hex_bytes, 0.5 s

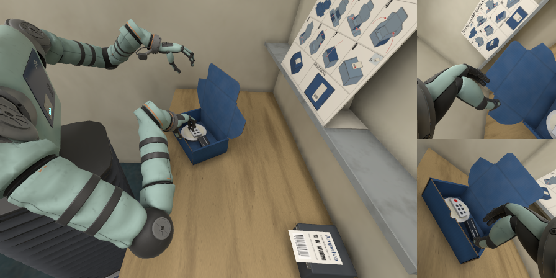R -71 464 529, 15 97 18, 63 -23 74, 41, tips 13 14 105, 18 67 106, 3 68 105. L -82 297 724, 45 89 8, -87 46 -16, 44, tips 13 -12 104, 17 -68 105, 4 -69 105. Base. Camera 1405, 2 68 73, 100 -3 0

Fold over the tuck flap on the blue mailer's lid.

8C18298F88C57FE7FB8088017E28008008008008007ED7FA89D32A8AB6AC79C71383C7FB7E580180082A801803815800800800800
